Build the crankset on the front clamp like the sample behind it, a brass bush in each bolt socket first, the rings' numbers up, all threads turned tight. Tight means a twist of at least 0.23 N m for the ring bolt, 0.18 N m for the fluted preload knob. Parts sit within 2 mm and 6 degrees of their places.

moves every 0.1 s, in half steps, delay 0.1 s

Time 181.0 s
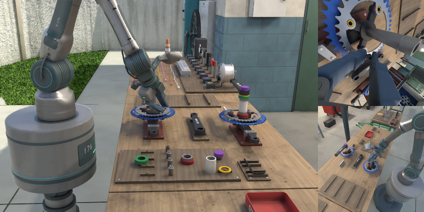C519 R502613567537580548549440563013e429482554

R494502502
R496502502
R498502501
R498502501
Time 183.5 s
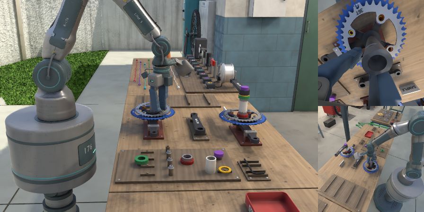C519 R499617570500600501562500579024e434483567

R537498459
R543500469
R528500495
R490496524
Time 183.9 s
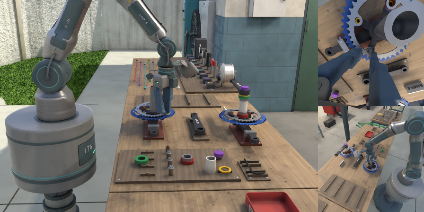C519 R505617563499600500562501579024e438485565

R456496540
R451498527
R468498502
R506498474
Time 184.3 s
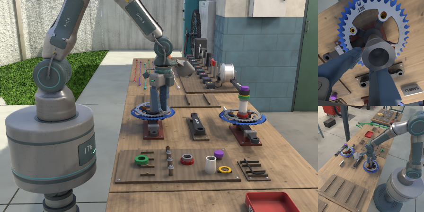C519 R499617569499600500562501579024e434483567

R541498457
R544500471
R527500497
R489496526
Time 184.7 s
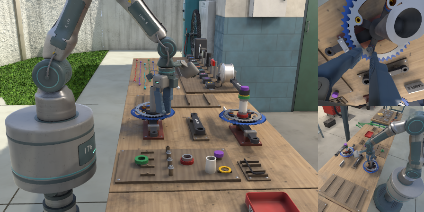C519 R505618563499600500562500579024e438485565

R456496540
R451498527
R468498500
R506498474
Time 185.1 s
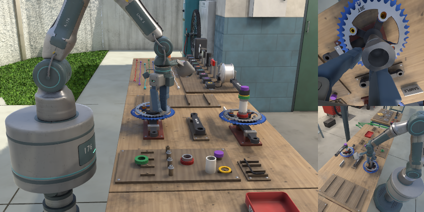C519 R499617569499600500562501579024e434483567

R541498459
R546500470
R526500496
R488496524
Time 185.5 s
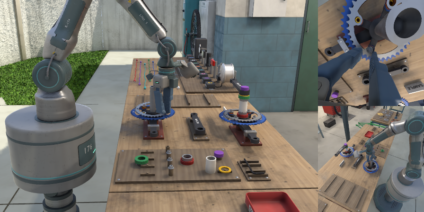C519 R505618563499600500562501579024e438485565

R457496542
R450498530
R468500502
R506498474
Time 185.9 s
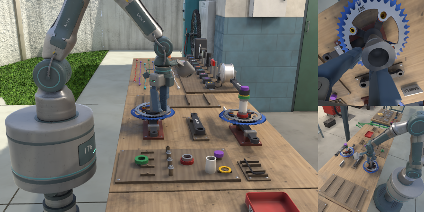C519 R499617570499600500562501579024e434483567

R541498457
R546498470
R527498497
R489496526
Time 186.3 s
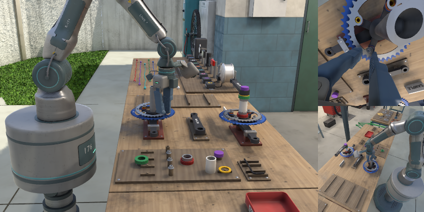C519 R505618563499600500562501579024e438485565

R456498540
R451498527
R468500500
R506500474
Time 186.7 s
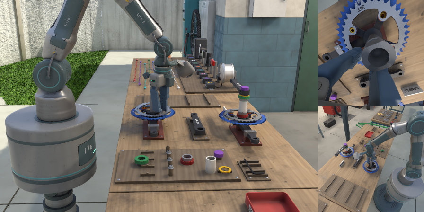C519 R500617569499600500562501579024e434483567

R539498458
R541498463
hold
R501498497
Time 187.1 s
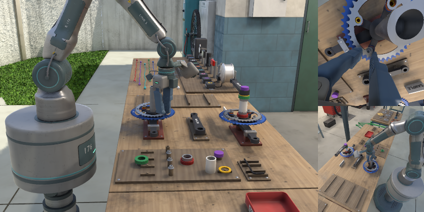C519 R505618563499600500562501579024e438485565

hold
hold
R502498506
R506498515
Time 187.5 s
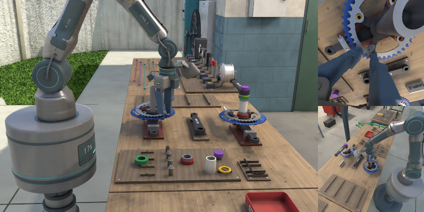C519 R505618563499600500562501579024e438485565

R488498529
R458498539
R449498528
R467500503
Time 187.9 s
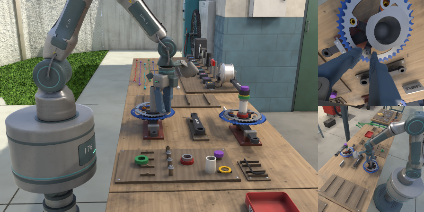C519 R502618568499600500562501579024e436484567

R506500474
R538500456
R542498461
R527500487
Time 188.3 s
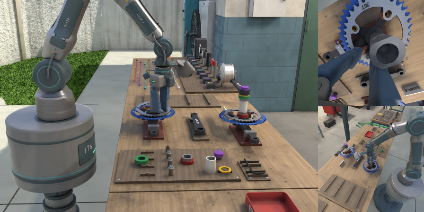C519 R502618566499600500561500579024e436484566

R491498519
R457496542
R451496527
R470498500
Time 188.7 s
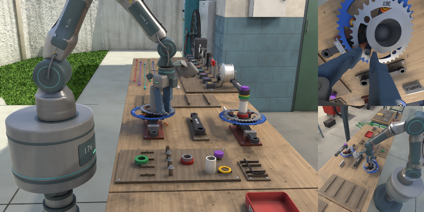C519 R504618567499600500562501579024e436484567

R506498474
R538498456
R542498461
R525498487
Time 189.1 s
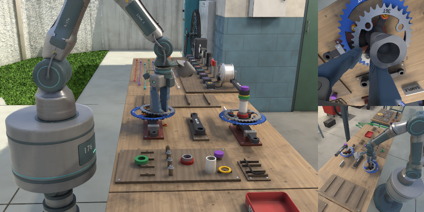C519 R503618566500600500562500579024e436484566

R491498519
R458498539
R451496527
R470496500
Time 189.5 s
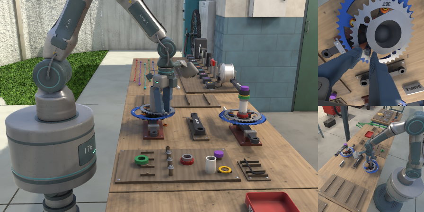C519 R502618568499600500562501579024e436484567

R506498474
R538500456
R542500461
R525498487
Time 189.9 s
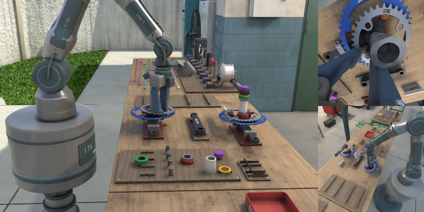C519 R503618566500600500562500579024e436484566

R491498519
R459498541
R451498527
R470496500
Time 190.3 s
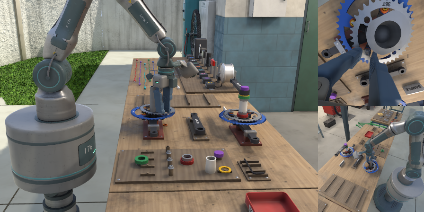C519 R502618568499600500562501579024e436484567

R506498474
R539498453
R542498461
R525498487
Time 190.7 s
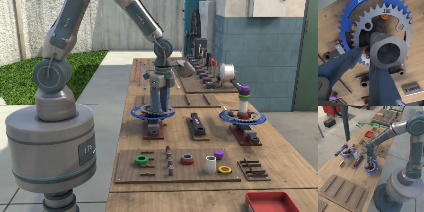C519 R503618566500600500562500579024e437484566

R491496519
R458496539
R451496527
R470498500
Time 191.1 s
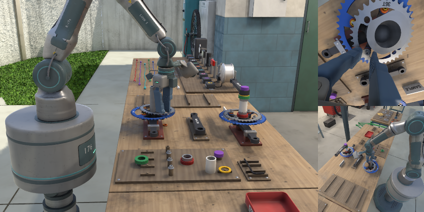C519 R502618568499600500562501579024e436484567

R506500474
R538500456
R542500461
R526498485
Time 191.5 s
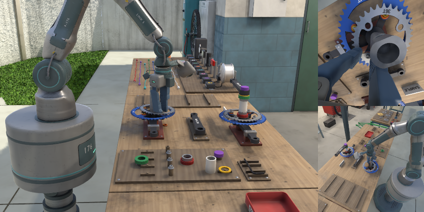C519 R501618568500600500561500579024e436484566

R510498504
hold
hold
hold
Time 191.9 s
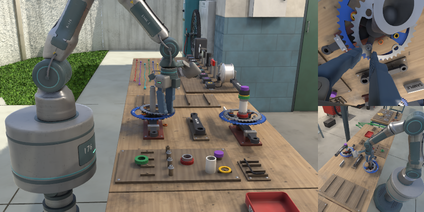C519 R506618565499600500562501579024e439485566

R499480498
R498468494
R496476476505502496500
R496494450510504492503
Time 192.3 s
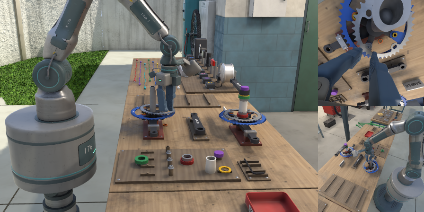C519 R506615565499600500562501579024e437484566

R497506415516506487500
R498510386521508483500
R496512372524510479500
R497512369523510477500
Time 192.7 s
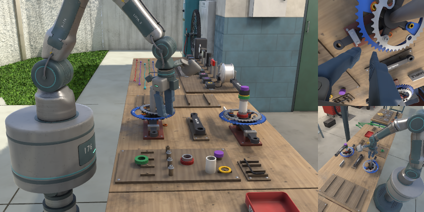C519 R506615549508599511565486575027e435484557

R496512372521508478500
R496512372521508478500
R497512373521508478500
R497510378519508479500
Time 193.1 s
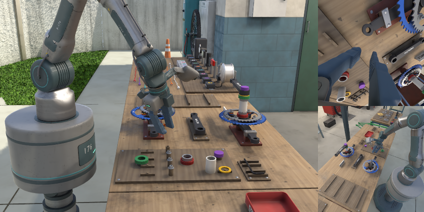C519 R505618525523594525565466567027e435487539

R497510395516508480500
R498512418513506484500
R500518452507504491500
R500522480
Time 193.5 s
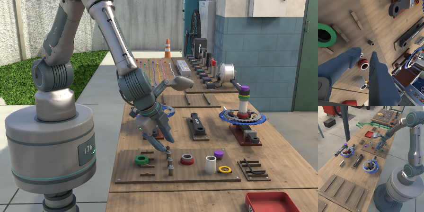C519 R505621498540584537562445556027e436495521

R499514498
hold
R499498503
hold
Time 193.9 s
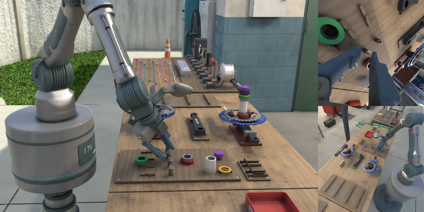C519 R505625495542583538562444555027e437498517

hold
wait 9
R500502506500500500494
R503506507
R504512509
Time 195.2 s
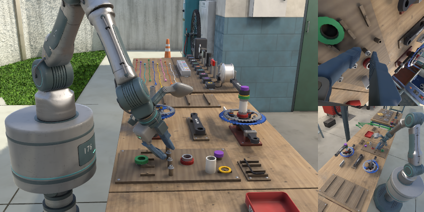C519 R505625496541583538562444555027e437498518

R506514508
R503512507
R500506504
hold
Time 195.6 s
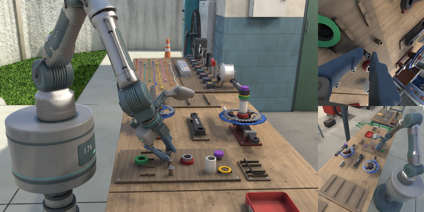C519 R506628497541583538562444555021e439500517

hold
R499498503500500500488
hold
hold
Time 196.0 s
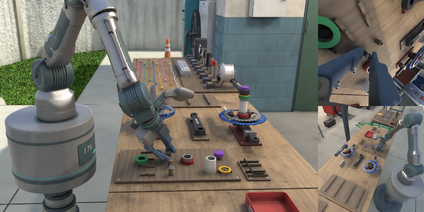C519 R506628497541583538562444555021e439500517

hold
hold
hold
R499498503499500498496
R499498503499500498504
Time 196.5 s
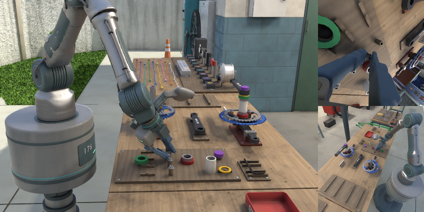C519 R506628497541583538562444555013e439500517

hold
hold
hold
hold
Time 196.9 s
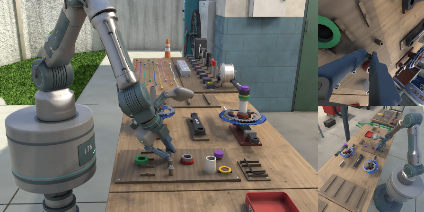C519 R506629497542583538562444555013e439500517

hold
R499492503
R499484503
R499474503
R498466501
R498460501
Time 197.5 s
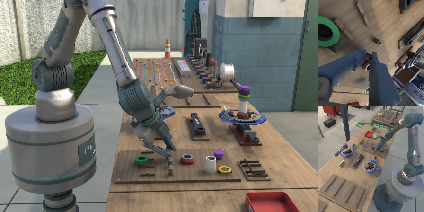C519 R506626497542583538562444555013e438499518

R498462505500498500500
R497472525500490500500
R497478549502476499500
R495474582502458499500
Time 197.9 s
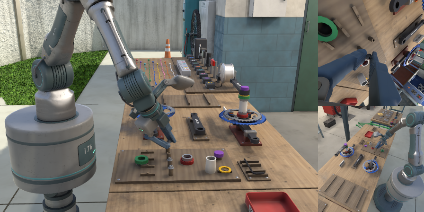C519 R506620497541583538561444556013e435495521

R492468610502444499500
R490464626502438499500
R488464628504434500500
R490468626504432500500
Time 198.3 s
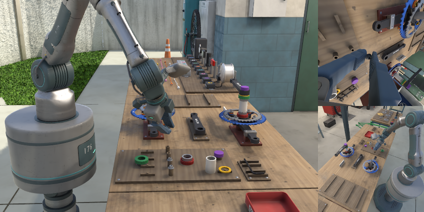C519 R505613519525582551535443574013e437492530

R490474626504432500500
R488482628504432500500
R488490628503432501500
R490500628503432501500
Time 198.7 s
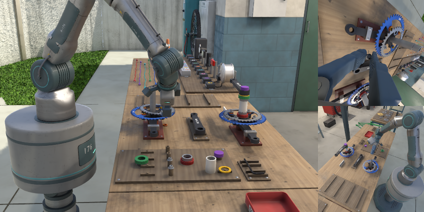C519 R503608545497581558496442581013e443491540

R490506626503432501500
R490510621504434500500
R489512613503440503500
R490512595503448501500
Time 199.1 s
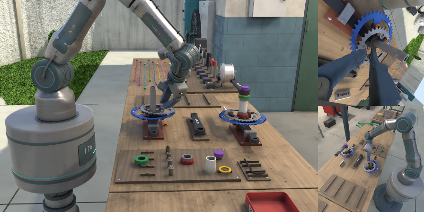C519 R502609571469581551458441569013e452494554

R493508577503458501500
R494504552503472501500
R496502532502482499500
R497500514502492499500
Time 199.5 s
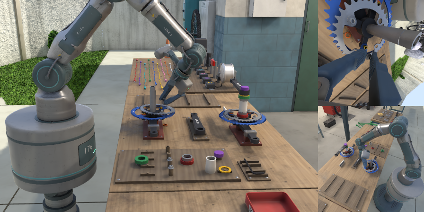C519 R501612587454580540441439553013e458498564

hold
hold
hold
R497498499
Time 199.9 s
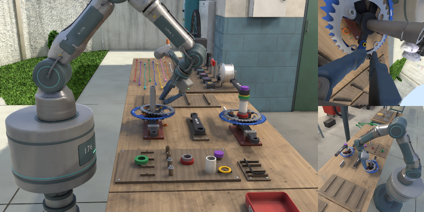C519 R501612590452579538438439549013e459498566

hold
R497498497
R496498495
hold
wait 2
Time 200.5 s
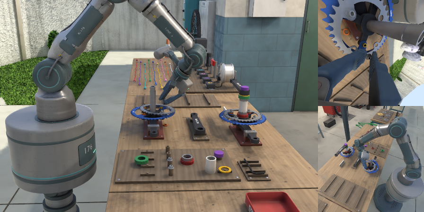C519 R501612590452579538438439549013e459498566

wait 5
R497498497
R496498495
R492498492
R492498490
R492498490
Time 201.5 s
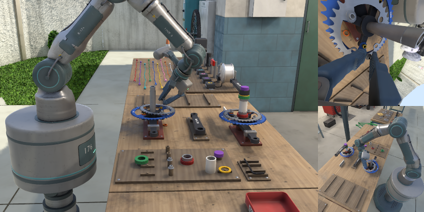C519 R500612589452579538438439549013e459498565

R490498491
R489500489
R491500489
R492500490
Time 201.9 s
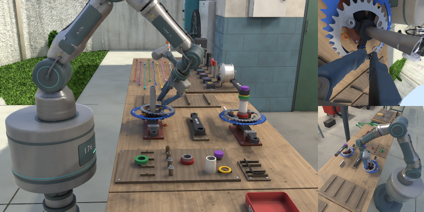C519 R498613587452579538438439549013e458497564

R493500494
R494502496
R497502497
R497502499
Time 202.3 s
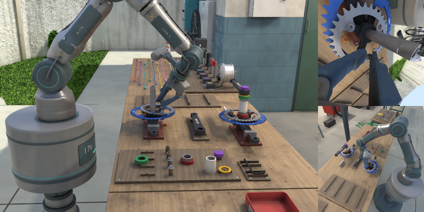C519 R497613586452579538438439549013e458497564

R497502499
R497502499
R497504499
R497504499
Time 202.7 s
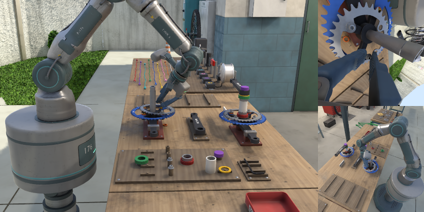C519 R497614585452579538438439549013e458498564

R497506499
hold
hold
R498498501
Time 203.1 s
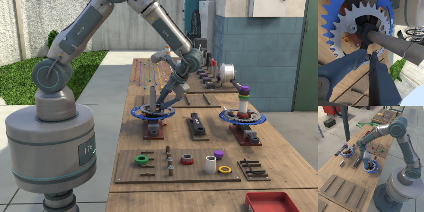C519 R497615585452579538438439549013e459498564

hold
hold
R497498499500500500511
hold
hold
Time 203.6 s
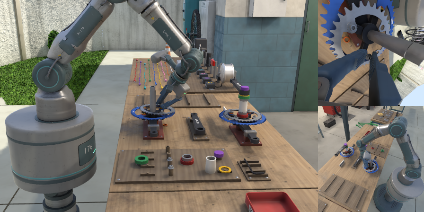C519 R497616586452579538438439549016e459498564

hold
R496504495492500490500
R491506493476500469500
R485508491456500447500
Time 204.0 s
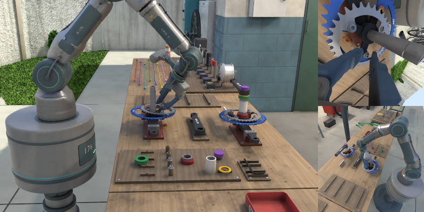C519 R497616586457583534435445552022e457497564

R482508484440500430500
R492502486448500433500
R506496489475498461500
R524498501493500488500
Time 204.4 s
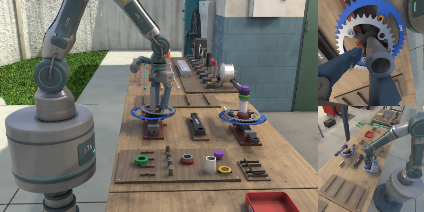C519 R495617583498600501421498562024e434483572

R540500529
R541498546
R521498535
R488498503
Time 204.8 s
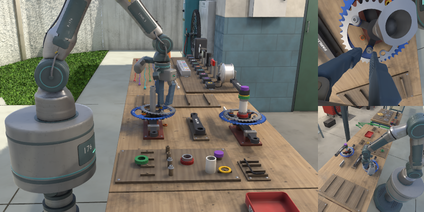C519 R500617588499600499422499562024e436484575

R460498467
R461496453
R487496464
R517498495
